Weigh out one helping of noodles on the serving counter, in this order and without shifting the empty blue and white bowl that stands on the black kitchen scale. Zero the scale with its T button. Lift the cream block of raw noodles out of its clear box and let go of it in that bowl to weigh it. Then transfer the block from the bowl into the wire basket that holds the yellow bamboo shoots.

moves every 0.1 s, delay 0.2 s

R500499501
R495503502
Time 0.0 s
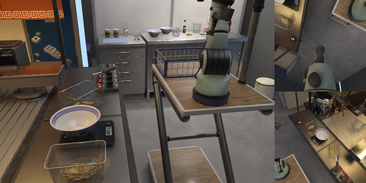C525 R562531427479598501570515570040e597472517

R488509503500499501500
R478517505500497501500
R469524506500497501500
R463528507499497502500
R461529508499496502500
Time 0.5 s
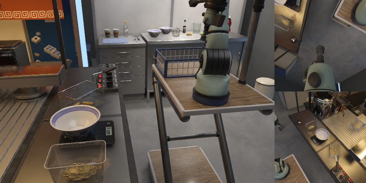C525 R553538429478598500568515572040e597471515

R461530509500496502500
R461531509500496502500
R461532509499496502500
R461531510499496502500
R462531510500496503500
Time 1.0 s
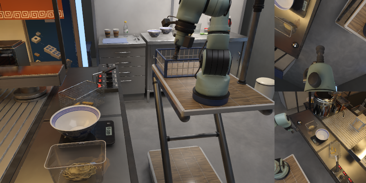C525 R531556433475597498562517577040e594469503

R462532510500496503500
R462532511499496502500
R462532512499496502500
R463532511499496503500
R463533512500496503500
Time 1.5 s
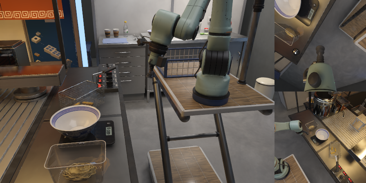C525 R509574438473596495555520581040e586468480

R463533513500496502500
R463533513499497502500
R464533513499497502500
R465533514500496502500
R466532514500496502500
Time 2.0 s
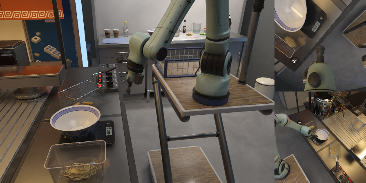C525 R489593445470595493548522585040e565475458

R468531514500496502500
R474526512499497502500
R481519509499498501500
R489510506500498501500
R497503503
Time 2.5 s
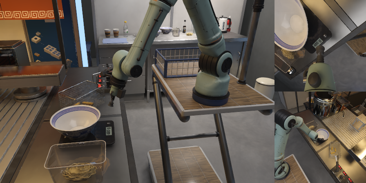C525 R472609451468594491542523588040e542485457

hold
R501499501
hold
hold
R501498501
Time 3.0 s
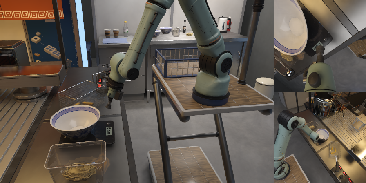C525 R471611451467594490541523588040e540486457

R502497501
hold
hold
R501500501
R499507501
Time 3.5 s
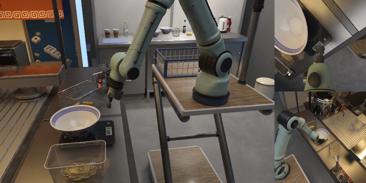C525 R471610451467594490541523588040e541486458

R497516501
R495525500
R494530500
R495529500500501500500
R497524500
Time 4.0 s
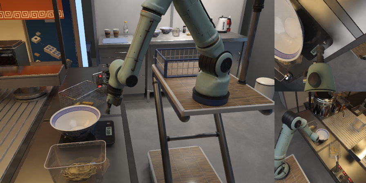C525 R469621451467594491541523588040e532493454

R499519501
R501514501
R501509501
R501505501
hold
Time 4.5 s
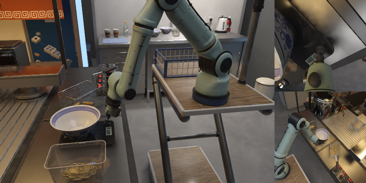C525 R468631451467594491542523588040e526500451

R501501501
hold
hold
R504491501499499500500
R506480501
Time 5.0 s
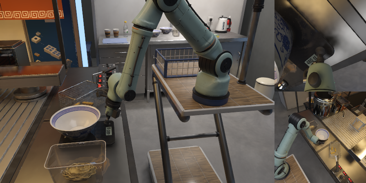C525 R468632451467594491542523588040e525501450

R508468498499498500500
R508459492499497500500
R505457481499497501500
R502462470498497500500
R498472461498497500500
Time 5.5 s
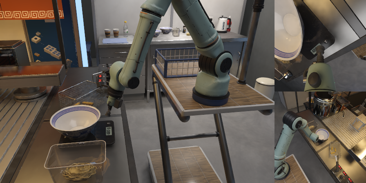C525 R471614446467594488538525589040e538489456

R495481455498497500500
R493490452499497500500
R491494452499497500500
R490495451498497500500e498512478
R491496451498497500500
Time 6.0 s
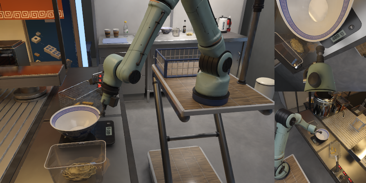C525 R467605421468593483533527590040e543489448

R491496451498496501500
R490495452498496501500
R491496453498497500500
R492496457498498500500
R494496466499498501500
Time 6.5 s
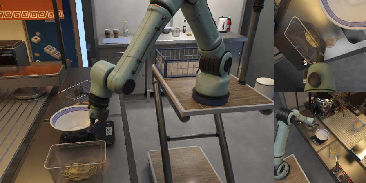C525 R462604393470593478527530591040e540496437

R496497476499498501500
R499498488
hold
R501498501
hold
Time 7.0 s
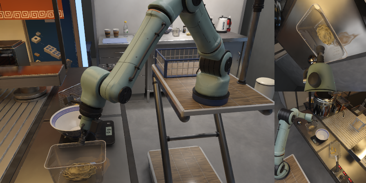C525 R460603382470592477525531592040e539501432

hold
hold
hold
R500498502
hold
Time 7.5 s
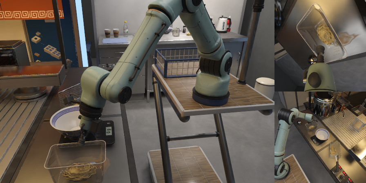C525 R459603382470592476525532592040e539501432

hold
hold
R500506501503501496500
R498514500506502492500
R496519499507503489500
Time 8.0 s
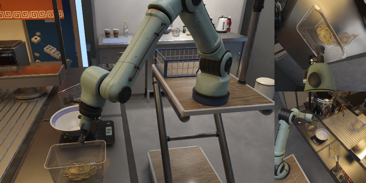C525 R459604382472593478526529592040e538502432

R495521498508503488500
R496522498509503488500
R497522499508503488460
R497521500507503490500
R498520500505502492500
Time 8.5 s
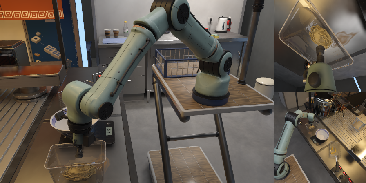C525 R456617380493600495535508593040e527517428

R499516500503501496500
R499512501
R501508501500500500500
R501505501
hold
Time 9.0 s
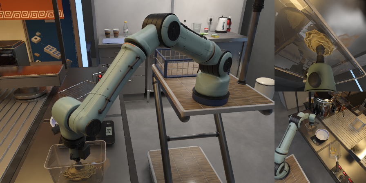C525 R456625380500600500538500593000e522526425

hold
R501496501
R501487501
R500475501
R500468501e508484503
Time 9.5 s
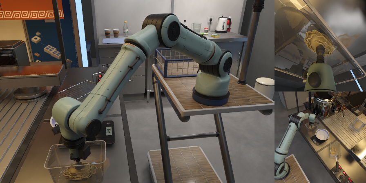C525 R456623380500600500538500593000e523525425

R500462501499500501500
R501459501498500503500
R500461502495500508500
R500465504492500512500
R498469511490500514500
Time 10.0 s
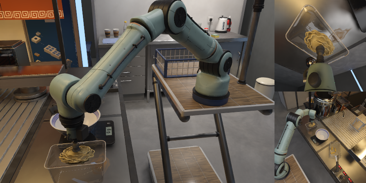C525 R455604380494600496537506592000e529513429

R496474518490500515500
R495483521491500513500
R495491520493500510500
R497496513496500505500
hold
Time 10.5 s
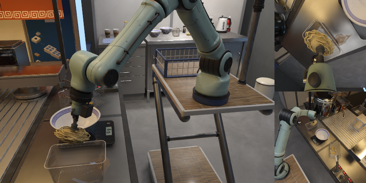C525 R453593389470593479533531589000e538497438

hold
hold
hold
hold
R500499500
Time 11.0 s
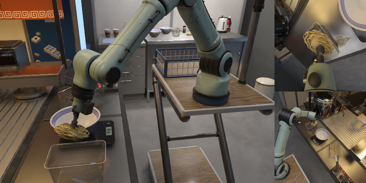C525 R453592390469593478533532589000e538497439

R499500500
hold
hold
hold
R498499511500500501500
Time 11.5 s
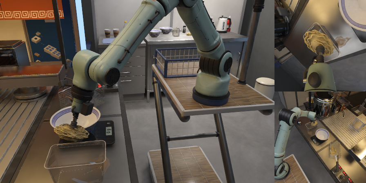C525 R453593390469593478533532589000e538497439

R494499523501500501500
R490498536502501501500
R488499545503501501500
R487499550504501502500
R487500552504501502500
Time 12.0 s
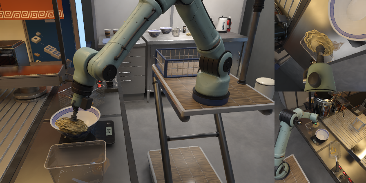C525 R449593404467593481533530590000e536495445

R487504550503501501500
R487508546503500500500
R491514536505500495500
R494520525506500489500e478516506
R496526514506500484500e473523502
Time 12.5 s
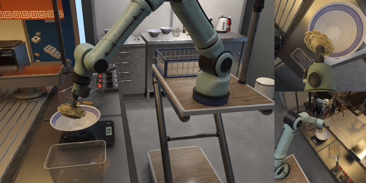C525 R442597429468594489534522591000e531494455

R498528507505500483500e472528500
R499529503505500484500
R500528501505500486500
R501524501503500492500
R501518501
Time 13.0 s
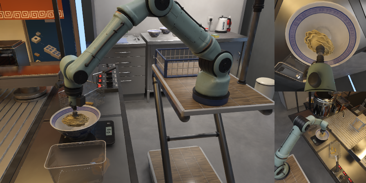C525 R440613433498600499537502593000e516509454

R501511501
R501507501500500500530
hold
hold
hold
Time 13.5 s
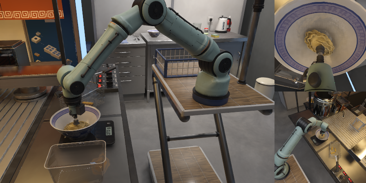C525 R441619433500600500537500593000e513513453

hold
R501499501
hold
hold
R501493500
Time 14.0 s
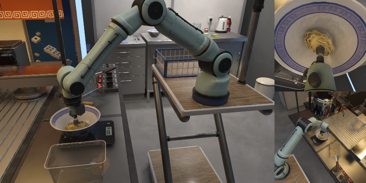C525 R440619433500600500537500593040e513513453

R501487501
R501481501
R501477501
R501479501
R501485501
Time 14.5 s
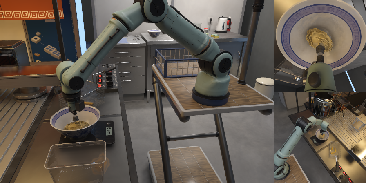C525 R441612433500600500537500593040e516509454

R500492501
hold
R501498501
hold
hold
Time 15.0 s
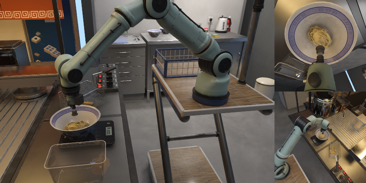C525 R440608433500600500537500593040e517508455

hold
hold
R502498501
hold
hold
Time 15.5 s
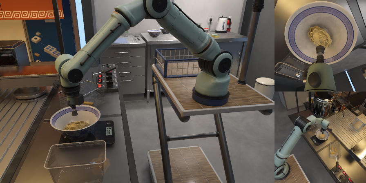C525 R441608433500600500537500593040e517507455

hold
hold
hold
hold
hold
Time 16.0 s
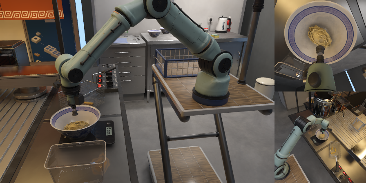C525 R441608433500600500537500593040e517507455

hold
hold
R500506502
R500514503500500500460
R501518503
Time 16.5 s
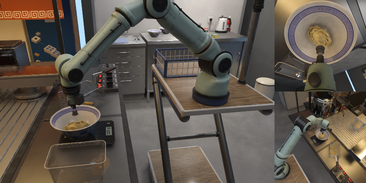C525 R441609433500600500537500593040e517508455

R501519502
R500515501
R501511501
R501508501
R501504501
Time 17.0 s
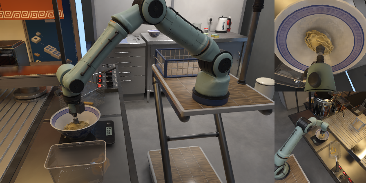C525 R440619434500600500537500593000e513513454

R501504501
hold
hold
R501497501
R501489501
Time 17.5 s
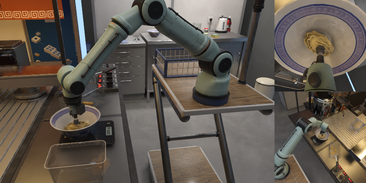C525 R440619434500600500537500593000e513513453

R500478500499500504500
R501469500497500508500
R501462501496500512500
R500459504496500514500
R499461511496500515500
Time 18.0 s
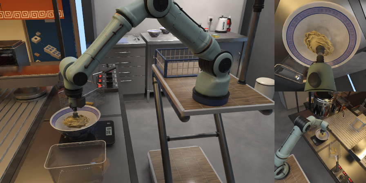C525 R440607434489599496537508593000e521503455

R498467520496501515500
R497479522497500512500
R497490520498500509500
R499497512
R500499505
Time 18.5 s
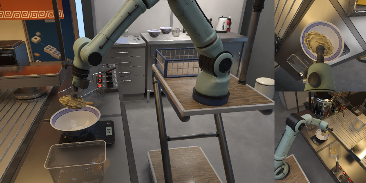C525 R439593443465593490534522591000e531491461

hold
hold
hold
hold
R500499500
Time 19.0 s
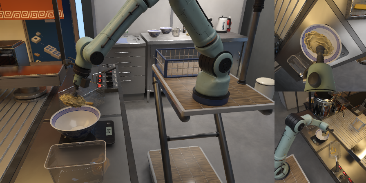C525 R439593444464593490534522591000e532491461

R499499500
hold
hold
hold
R499500511500499501500
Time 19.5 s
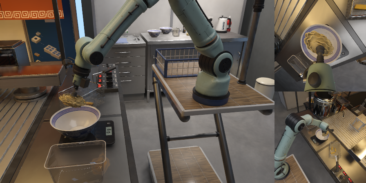C525 R439593444464593490534522591000e531491461

R496500523502498501500
R494500535503497500500
R492500544504497500500
R491500549505497501500
R491501551505496501500
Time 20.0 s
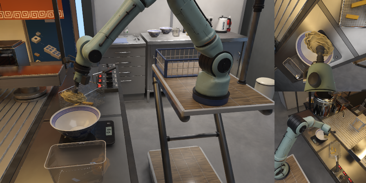C525 R436593458464593493530519594000e529491469

R491501552505496501500e493503520
R491500551505497501500
R491500549505497501500
R492501547505497501500
R493501538504497500500
